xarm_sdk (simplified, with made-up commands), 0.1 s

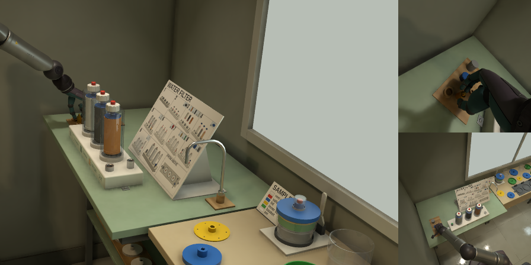R 603 352 38, 0 0 -100, 99 17 0, 21, tips 15 28 124, 23 64 125, 6 64 125, -10 41 66, -22 39 60. Base. Camera 90 -1597 744, 46 82 -35, 89 -46 8
arm.set_servo_cartesian([603.2, 351.9, 38.4, 179.9, 0.0, 99.6])
arm.set_gripper_position(189)
arm.move_thumb(15.2, 27.9, 123.9)
arm.move_index(23.4, 64.0, 125.4)
arm.move_middle(6.2, 64.5, 124.9)
arm.move_ring(-9.7, 40.6, 66.1)
arm.move_little(-21.5, 38.8, 59.6)
base.move(0.0, 0.0, 0.0)

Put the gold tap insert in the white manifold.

arm.set_servo_cartesian([603.5, 352.2, 38.1, 180.0, 0.1, 100.0])
arm.set_gripper_position(131)
arm.move_thumb(15.1, 29.5, 123.9)
arm.move_index(23.4, 59.0, 125.4)
arm.move_middle(6.2, 60.5, 124.9)
arm.move_ring(-10.2, 40.4, 66.1)
arm.move_little(-21.3, 39.3, 59.5)
base.move(-0.1, 0.0, 0.0)
